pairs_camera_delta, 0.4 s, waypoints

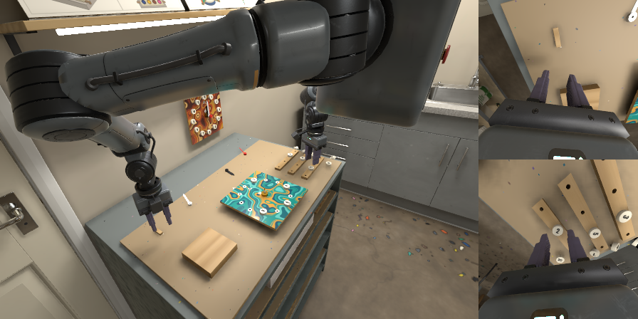R 316 -1 1032, 7 85 52, -45 -44 77, 36. L -240 194 731, 7 85 52, 85 -32 42, 36. Base. Camera 633, -7 -85 -52

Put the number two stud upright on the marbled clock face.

R: position x=+2 y=+30 z=+17 rotation rx=-0.4 ry=+0.1 rz=+0.1 | L: position x=+0 y=+0 z=+0 | base forward=+0 left=+0 turn_left=+0.0
